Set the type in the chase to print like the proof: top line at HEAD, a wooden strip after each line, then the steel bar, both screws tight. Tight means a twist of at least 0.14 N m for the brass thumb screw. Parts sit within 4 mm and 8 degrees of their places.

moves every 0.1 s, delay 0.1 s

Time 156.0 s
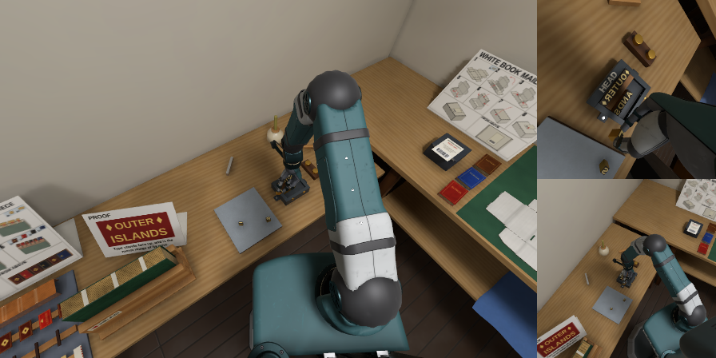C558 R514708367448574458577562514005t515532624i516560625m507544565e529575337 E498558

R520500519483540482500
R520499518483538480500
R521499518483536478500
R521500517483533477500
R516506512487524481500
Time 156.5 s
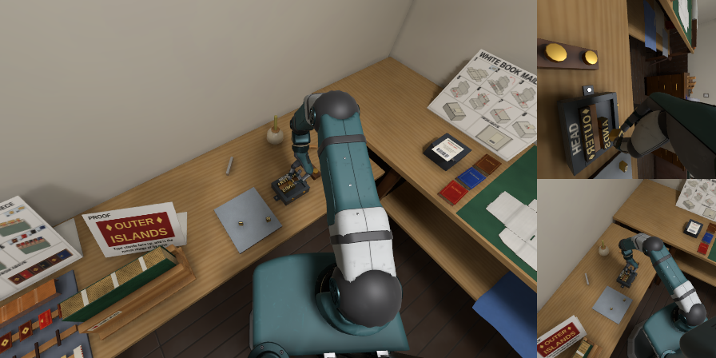C558 R526708379450583473575525439005t515532624i516560625m507544565e535592346 E498558

R510512507492514488500
R504510503496506494500
hold
hold
hold
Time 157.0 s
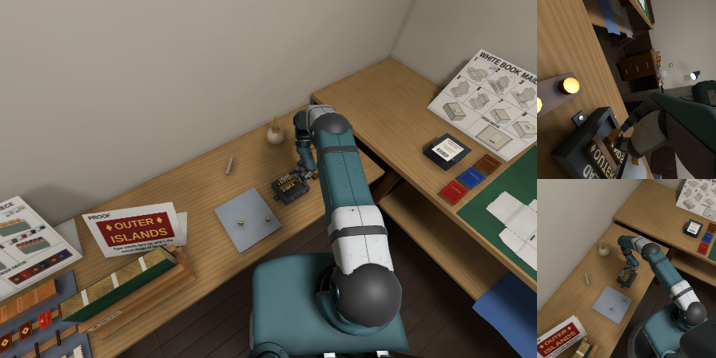C558 R532712383461588473559501419005t515532624i516560625m507544565e537608349 E498558

R499504499502499501500
R498509498503499501500
R498513499
R499514500
R498510500
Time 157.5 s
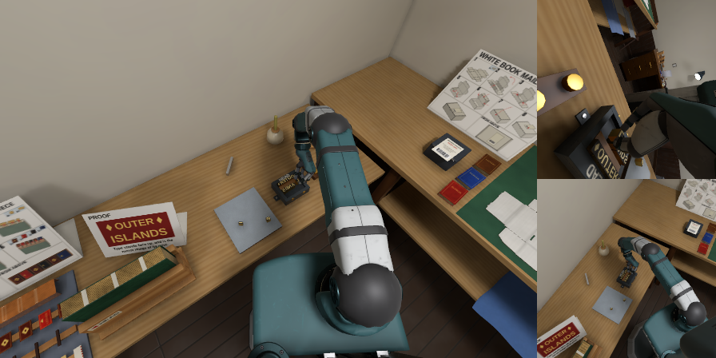C558 R531715382461588474560504420005t515532624i516560625m507544565e537609349 E498558

R496505499501500499500
R495501498
R496500498501500499500
hold
hold
